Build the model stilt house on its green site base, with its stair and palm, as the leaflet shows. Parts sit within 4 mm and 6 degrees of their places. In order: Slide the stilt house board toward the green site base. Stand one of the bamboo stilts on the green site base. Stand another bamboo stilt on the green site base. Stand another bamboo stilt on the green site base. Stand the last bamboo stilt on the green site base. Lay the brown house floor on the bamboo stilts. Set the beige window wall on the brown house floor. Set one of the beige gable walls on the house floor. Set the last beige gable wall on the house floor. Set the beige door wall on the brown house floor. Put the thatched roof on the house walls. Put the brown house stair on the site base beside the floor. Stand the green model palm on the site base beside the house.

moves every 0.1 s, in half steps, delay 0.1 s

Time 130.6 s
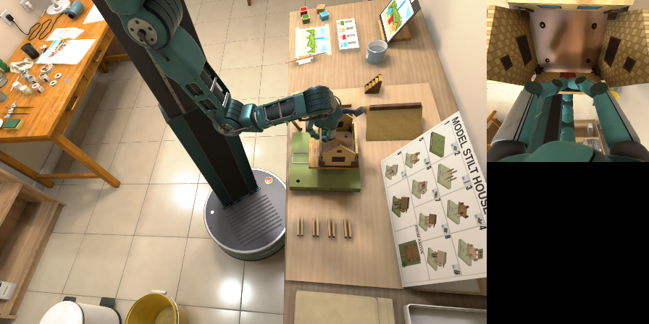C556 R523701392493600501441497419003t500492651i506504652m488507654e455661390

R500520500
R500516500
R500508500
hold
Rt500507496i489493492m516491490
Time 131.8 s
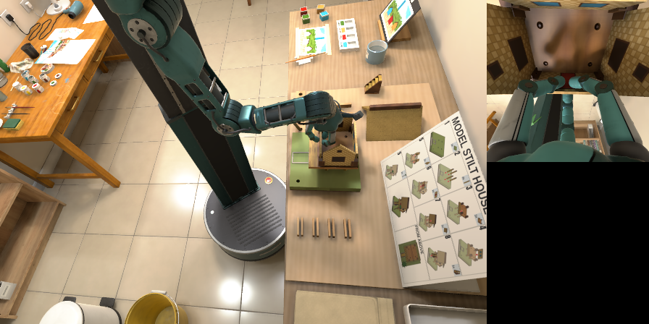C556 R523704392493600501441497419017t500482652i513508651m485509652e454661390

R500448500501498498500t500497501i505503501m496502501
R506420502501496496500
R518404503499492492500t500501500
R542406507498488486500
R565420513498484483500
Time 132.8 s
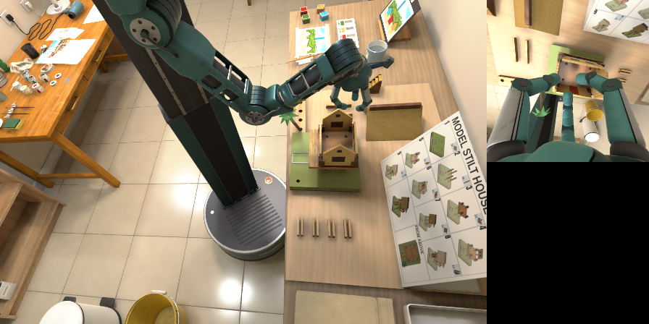C556 R551673403514599498462503408031t500477652i520512652m479512653e479650392

R590484560496478485500
R590484560496480485500
R590484560495480484500
R589484559494480485500
R584486558494480485500
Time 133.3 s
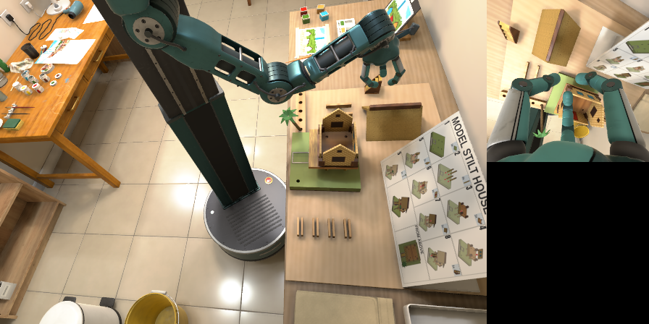C556 R572669418525597497478503402031t500477652i520512652m479512653e492641397

R573488552494484485500
R557490540495488486500
R532494521499492492500
hold
hold
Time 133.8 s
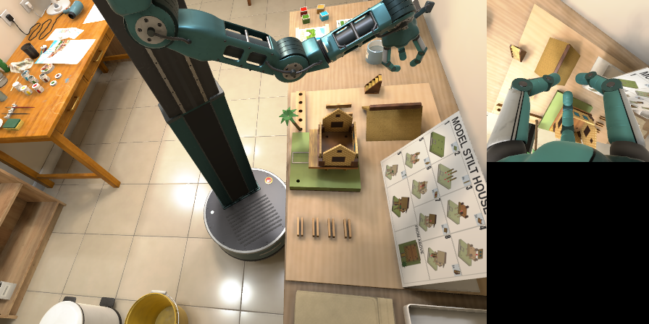C556 R587666428534594497490500401031t500477652i520512652m479512653e502628404

R498500499
hold
R500508500e500506500
R500518500e500518500
R500532500e500532500
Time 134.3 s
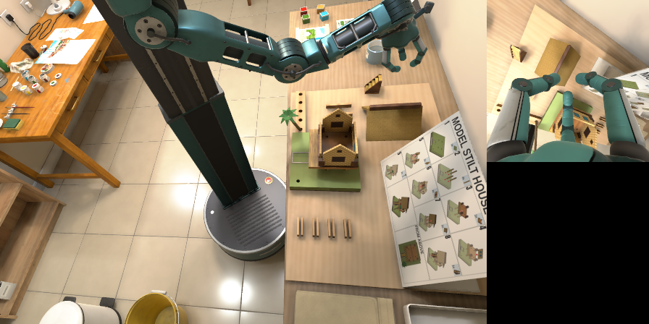C556 R587667428534594497490500401031t500477652i520512652m479512653e502629403

R500544500e500542500
R500554500e497546500
R500550500e498544499
R500542500e500542500
R500540500e500542500
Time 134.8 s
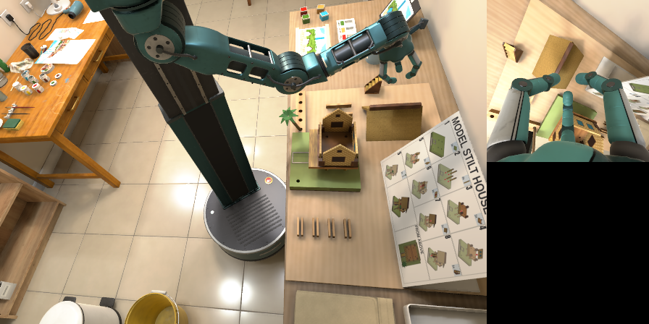C556 R587679428534594497490500401031t500477652i520512652m479512653e502639403

R500542500e500542500
R500542500e500542500
R498542499e500542500
R498538499e500540500
R500536500e500538500
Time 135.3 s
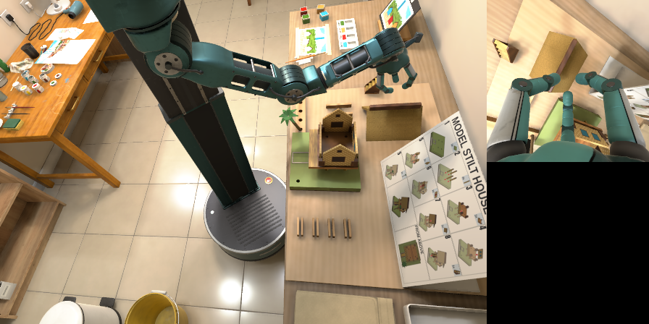C556 R587691428534594497490500401031t500477652i520512652m479512653e501652403

R500536500e502538501
R500538500e502540501
R500542500e500542500
R500540500e500542500
R500530500e502540501
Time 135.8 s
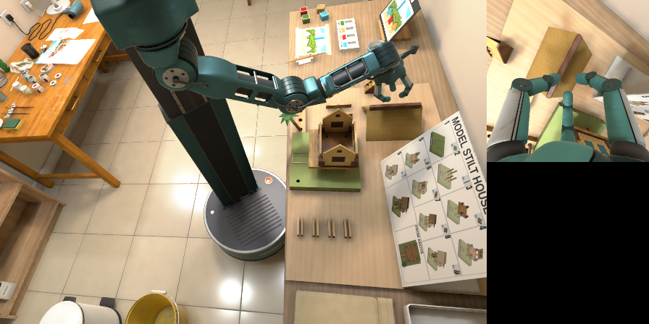C556 R587701428534594497490500401031t500477652i520512652m479512653e502660403

R500516500e503528500
hold
hold
hold
hold
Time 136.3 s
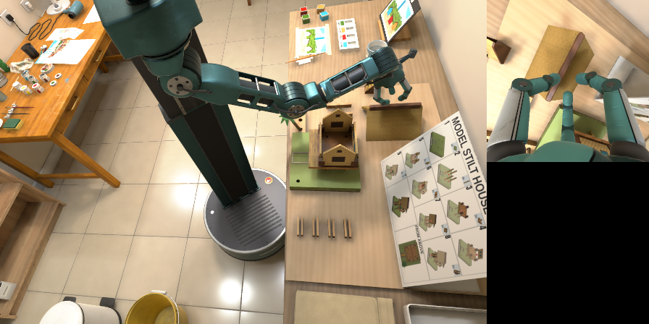C556 R587703428535594497490500401031t500477652i520512652m479512653e502666404

hold
R506522499t500497500i503501500m498501500
R511542498499500502500
R517556498
R520556497
R517548498
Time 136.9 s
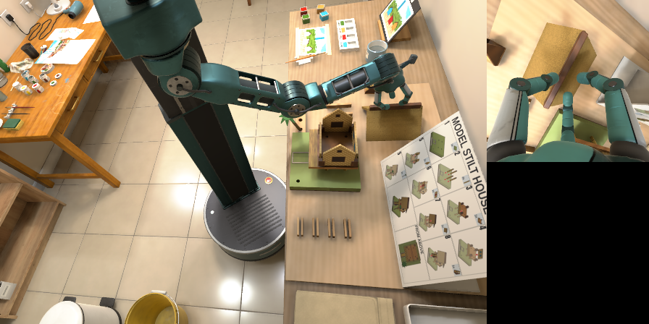C556 R590712427533594496490500401036t500474653i523513653m478513653e504664403

R513532500
R506516499
hold
hold
hold
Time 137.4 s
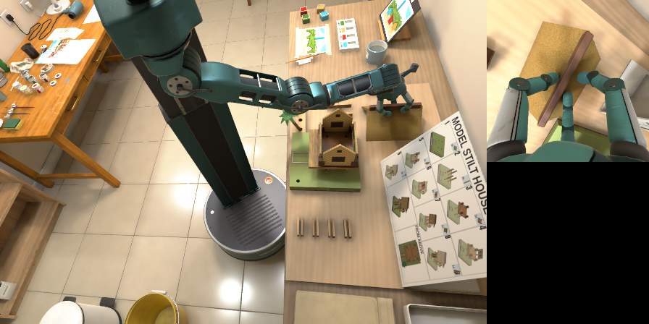C556 R592718427534594496490500401036t500474653i523513653m478513653e505662403

Rt500503500i497499500m503498500
Rt500505500i496497500m505497500
Rt500505500m505497500
Rt500505500i495497500m505497500
Rt500505500i495497500m505497500
Rt500501500m506497500
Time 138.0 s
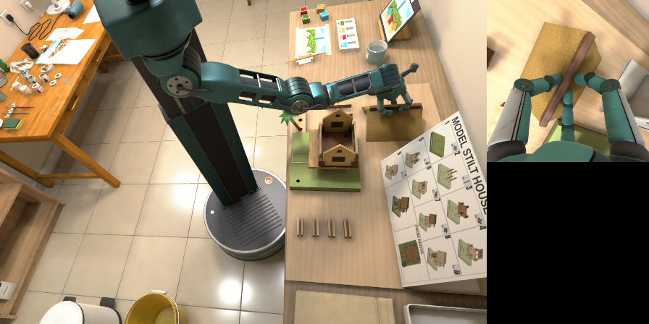C556 R592718427534594496490500401025t500479653i518510653m483510653e505662403

R500502500t500500499i495497500m506496499
Ri495497500m507496499
Ri495497500m506496499
Ri495497499m506497499
Ri495497499m506497499
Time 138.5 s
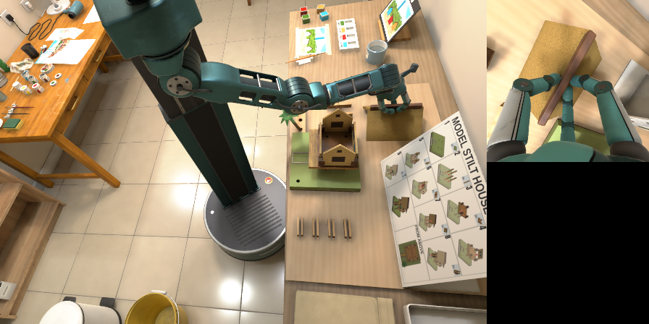C556 R592718427534594496490500401015t500477653i511506653m490506653e505662403

Ri495497500m506497500
Rm501500499
Rm502499499
Rt500510496i491495494m511494493
Rt500517493i483490487m520488487
R500496500t500522489i477487481m525486481
R500474500t500521490
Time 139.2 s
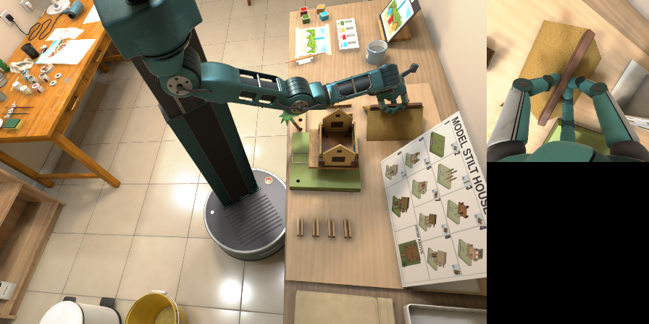C556 R592718427534594496490500401008t500477653i506504652m494503652e505662403

R501446498
R504418495500502500500
R503402490500506500500
R502396484500508500500
R501396478500508500500
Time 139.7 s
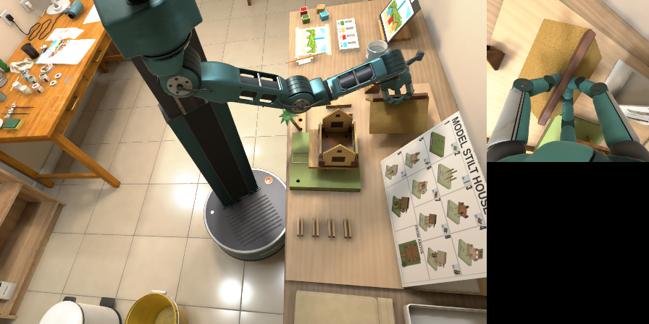C556 R592701426534594495487500401007t500478653i506503652m494503652e507659403

R501394476500508500500
R499396474500510500500
R498396476500510500500
R498396476500510500500
R496396475497510500500
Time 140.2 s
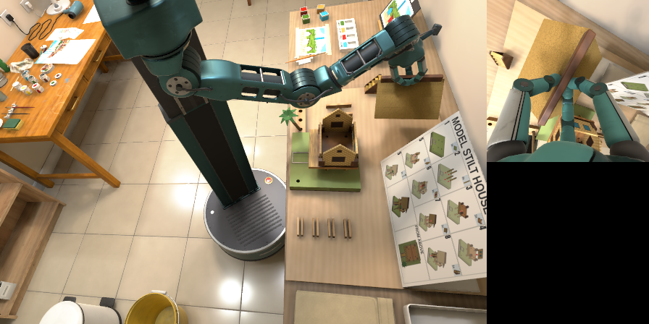C556 R592676420534594493480500402007t500478653i505503652m494503652e511652401

R495398474497512500500
R494398475494512501500
R494400475492510501500
R494410481488508503500
R494428485485508504500
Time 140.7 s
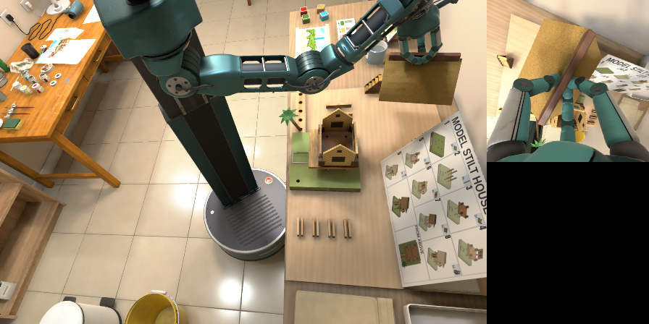C556 R591650413532594486471496404007t500478652i506503652m495503652e516637400

R496458492489504502500
hold
hold
hold
hold
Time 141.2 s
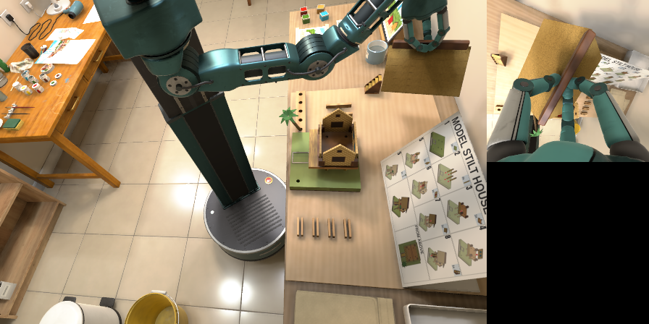C556 R590640411530593479468489406007t500478652i505503652m495503652e518628402

B500500496
B500500483
R498498499 B500500464
R499498494 B500500446
R499498492500502500500 B500500436
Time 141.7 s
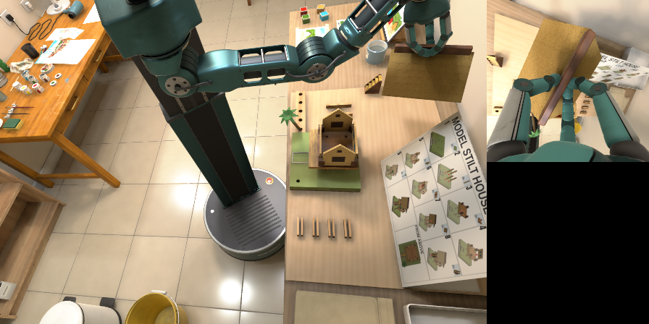C556 R590640401529593477462489408007t500478652i505503652m495503652e516628394

B500500433
B500500438
B500500449
R499500504 B500500465
B499500483
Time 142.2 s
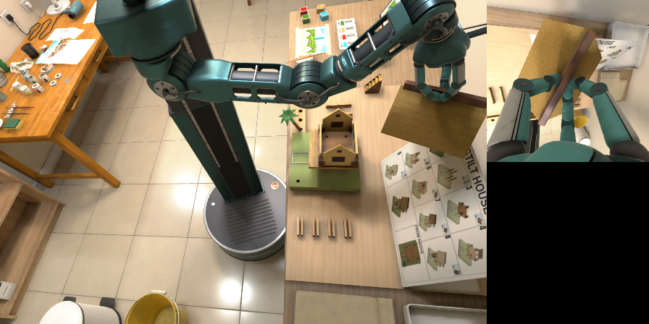C556 R583640364523593471442489419007t500478653i505503652m495503652e511628376

R499500504 B494500497
R501500506 B483500502
B469500502
B456500500
B446500500
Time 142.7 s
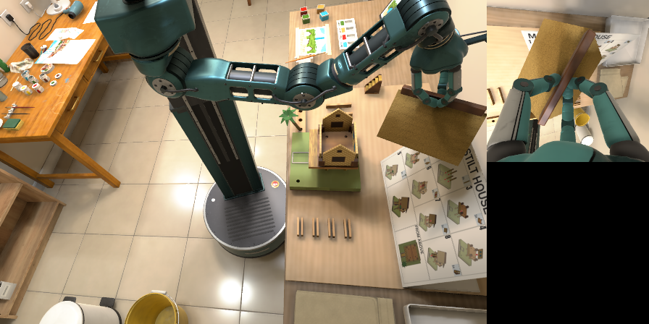C556 R581641370522593471441489420007t500478652i505503652m495503652e509628386

B439500500
B435500500
B434500500
B437500500
B444500500
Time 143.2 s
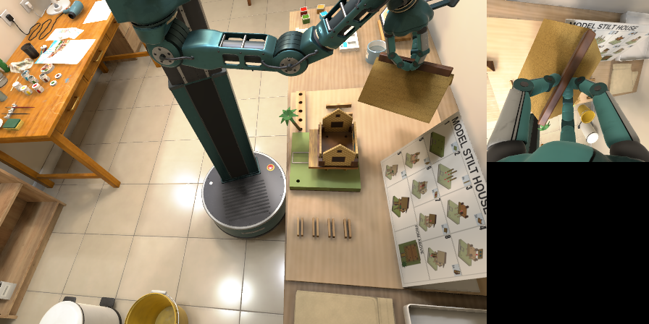C556 R576640400523593470441489420007t500478652i505503652m495503652e504628413

B453500500
B464500500
B476500500
B490500500
hold
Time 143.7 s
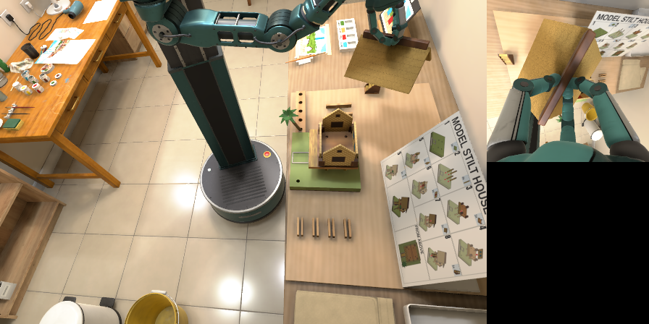C556 R571640423523593470441488420007t500478652i505503652m495503652e500628435

hold
hold
R499498502500498500500
hold
hold
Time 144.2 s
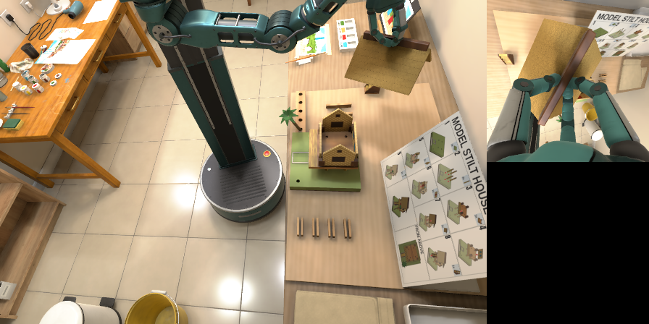C556 R571640422523593471442489419007t500478652i505503652m495503652e499628435

hold
hold
hold
hold
R489506492507512498500
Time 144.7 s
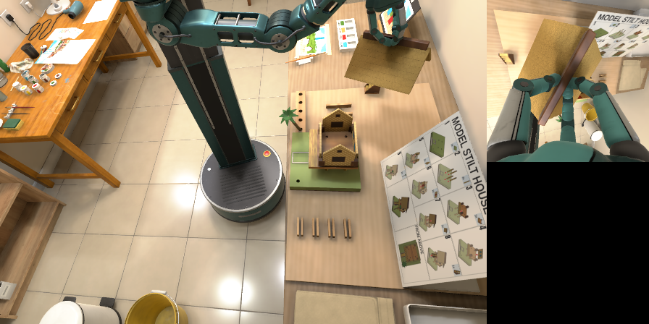C556 R571640422523593471442489419007t500478652i505503652m495503652e500628435

R477516478511526496500
R460528460512542494500
R450536450512552494500
R441542446508560496500
R436542445504566498500
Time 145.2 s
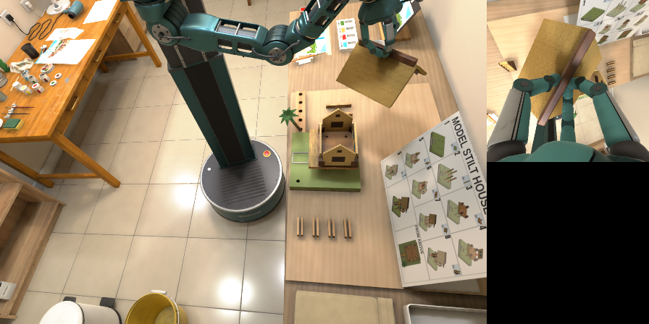C556 R563646414518594473419498441007t500478652i505503652m495503652e495643430

R432544444498566499500
R430548443496566499500
R425556444494560501500
R422562447492552501500
R430566457489540502500
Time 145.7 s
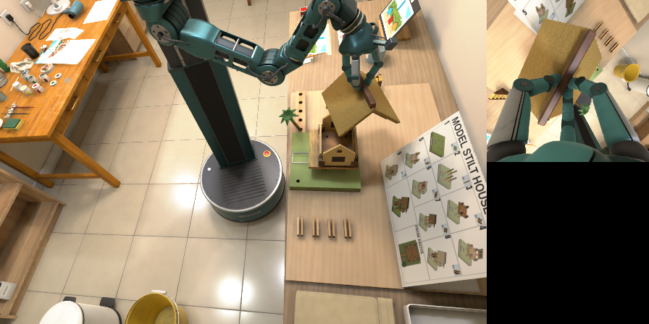C556 R544659399502594466400500494007t500478652i505503652m495503652e486660430

R443564470488528503500
R466556485490514503500
R485546494
R497526498497500500500
R498510499
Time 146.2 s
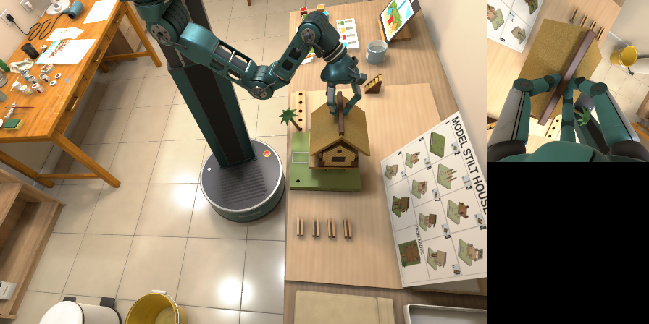C556 R533674393494591459401499512007t500478652i505503652m494503652e478671432

hold
hold
R503504502
R503512502499502502500
R503518502
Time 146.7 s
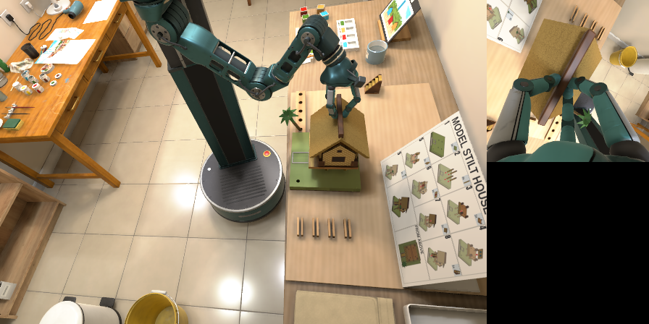C556 R533674393494591459401499512007t500478652i505503652m495503652e478672432

R500520500500500500500
R500518500
R498516499
R498510496
R499504492
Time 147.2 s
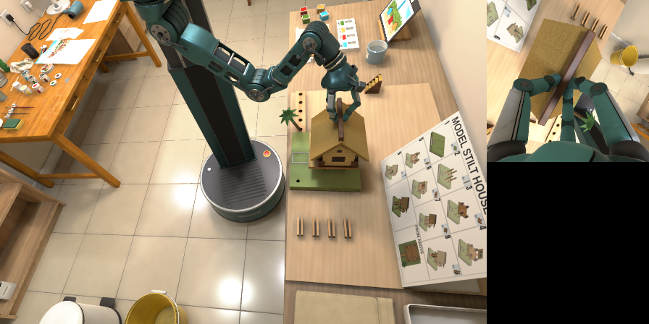C556 R534680393494591459401498512007t500478652i505503652m494503652e476674433

R499502492504500498500
R499504494511500498500
R499506494514500498500
R499506494514500498500
R498510499
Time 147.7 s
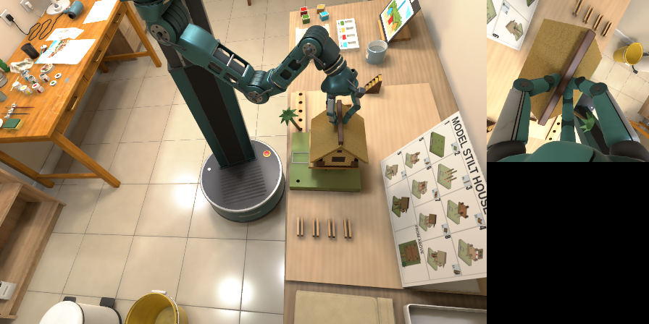C556 R533681392495594465401499512007t500478652i505503652m495503652e475674430

R500510503
hold
hold
hold
hold
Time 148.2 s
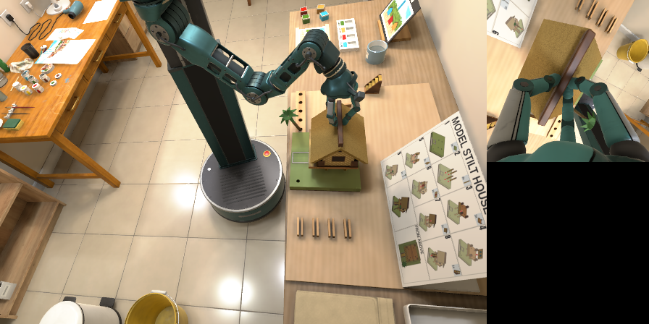C556 R534682392495594467401499512007t500478652i505503652m495503652e475674430

R500502500t500511495i488493492m513493492
R499500502t500501500i499500500m501500500
Rt500499500i501500500m499500500
R500500500t500499500i501501500m499501500
Rt500498499i501501499m499501499
Rt500498499i502501499m498501499
Rt500492500i512507500m488507500
R502496501t500492500i517510500m483510500
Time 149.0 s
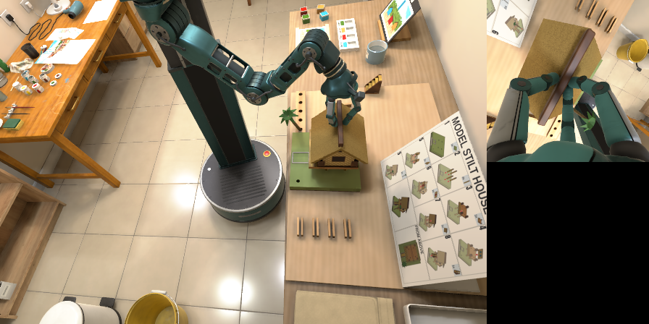C556 R533682392495594468401499512014t500474652i509505652m491505652e475674430

R501478508t500495500i513507500m487508500
R503456520t500501500i506504501
R510440540501494498500t500503500
R521440558501488496500t500504500
R534460578501478496500t500504500m500500501
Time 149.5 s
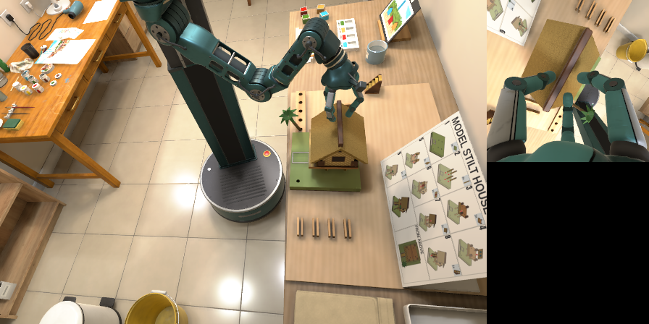C556 R535673398497595468400500509039t500470653i523513653m477513652e481669432

R543488590501470496500
R546510592501464496500t500502500
R545522591501464496500
R544532588501466496500
R544540585502466494500
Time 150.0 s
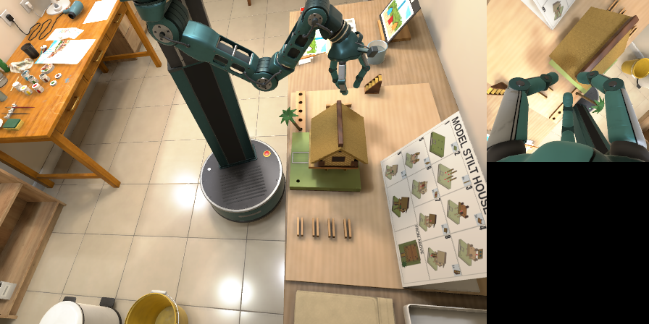C556 R545672418508595469401503484037t500473652i523513653m477513653e482669441

R541550583505466494500
R540554580505468494500
R540558580505468494500
R540558577503468492500
R538560576503468492500
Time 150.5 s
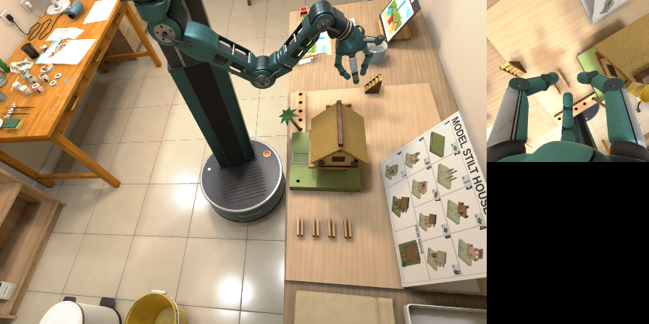C556 R557684440521595475410509456037t500474652i523513653m477513653e479674449

R538560576503470492500
R538562576503470492500
R537562575504470491500
R538562573504472491500
R537566570503474492500
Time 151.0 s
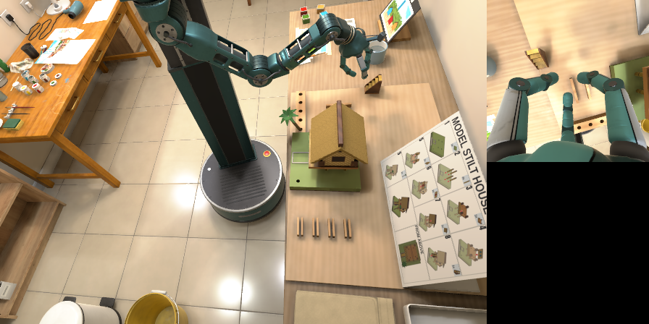C556 R568702462534593486428516432037t500474652i523513653m477513653e476677456

R536568562503476492500
R534568548503482492500
R528560529502490494500
R523550512500494497500
R514530501
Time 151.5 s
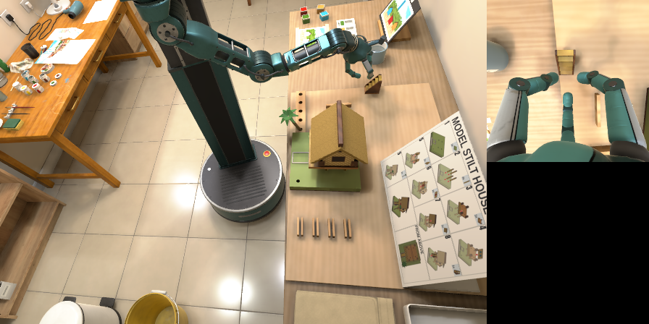C556 R577719475540592493440520422037t500474652i523513653m477513653e478674458

hold
R500500500501500498500
hold
hold
Rt500498500i502501500m498501500
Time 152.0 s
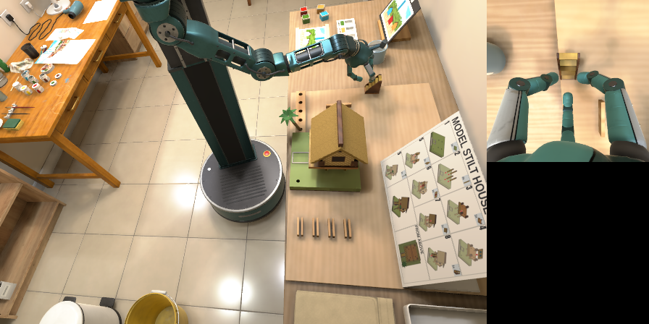C556 R578721475540591494441520422037t500474652i523513653m477513653e479674458

Rt500492500i507504500m493504500
Rt500487500i511507500m489506500
hold
hold
hold
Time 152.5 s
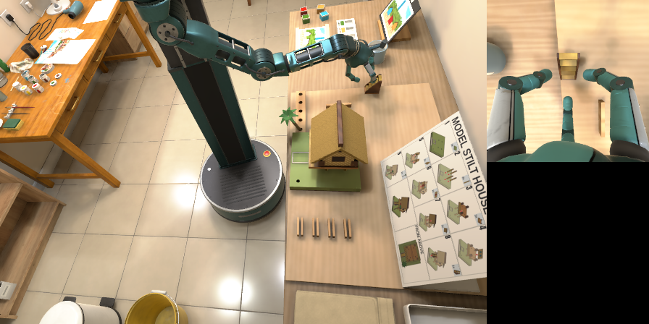C556 R578721475540591494441520422061t500461653i533519653m467519653e479674458

R501502498
R508518496
R515536494
R518544496
R520542497
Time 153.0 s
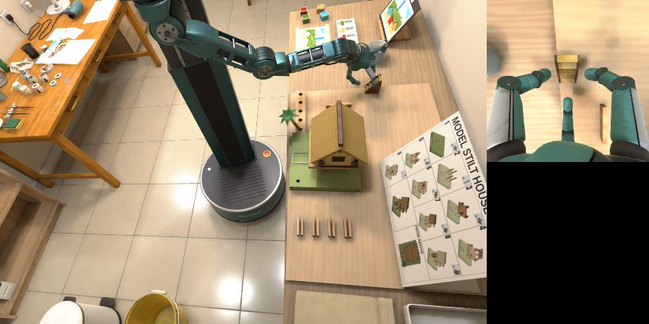C556 R581727474540591493441520422063t500460653i534520653m466520653e482670458

R514532498
R508520499
R503510500
hold
hold
